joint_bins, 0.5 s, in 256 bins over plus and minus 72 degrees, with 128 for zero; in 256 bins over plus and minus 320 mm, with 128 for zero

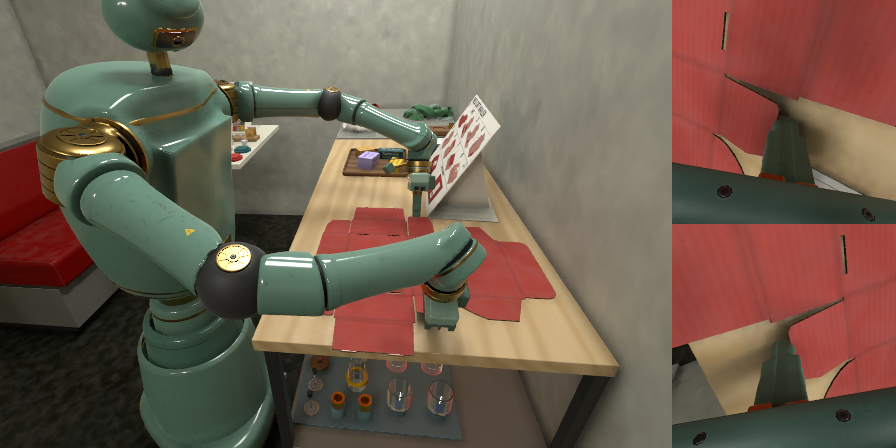R joints 82 29 -73 59 119 -93 53, 631 -187 818, -1 36 -93, 0 93 36, 0. L joints 96 33 -102 61 134 -77 44, 629 203 819, 0 -36 -93, -1 93 -36, 0. Torso joints 246. Base. Camera 537 -688 1300, -13 86 -50, 99 13 -4

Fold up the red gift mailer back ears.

134 123 128 133 131 125 141 0 136 122 127 132 132 127 138 0 128 128 128 128
